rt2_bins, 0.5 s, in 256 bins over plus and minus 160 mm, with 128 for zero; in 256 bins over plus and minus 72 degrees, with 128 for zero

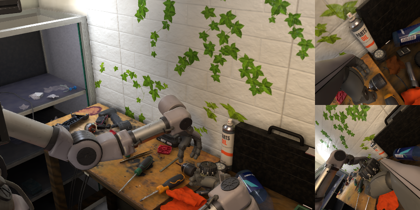R 567 -3 853, -47 87 -15, 88 44 -15, 0, tips 28 64 100, 26 108 122, 5 49 116, -11 54 122, -40 102 103. L 687 184 769, -20 -5 -98, -96 -21 20, 53, tips 15 -13 124, 24 -81 125, 5 -81 125, -11 -40 67, -27 -37 60. Base. Camera 97 -654 1462, 44 79 -43, 86 -50 -3

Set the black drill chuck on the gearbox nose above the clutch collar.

0 128 128 128 128 128 128 255 128 128 128 128 128 128 128 128 128 128 128 128 128 128 128 127 123 112 130 123 128 151 128 122 128 128 131 128 128 131 128 128 128 127 128 128 127 128 128 128
